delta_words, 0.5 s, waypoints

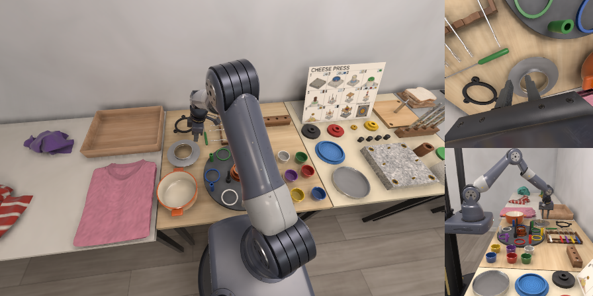R -128 673 550, -19 98 -2, 8 -1 -100, 28. Base. Head -7 54. Camera 764, 0 81 58, 100 0 0

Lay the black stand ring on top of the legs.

R left 85 down 55 away 105 tipaway 1 cw 4 tipright 1 B500500500
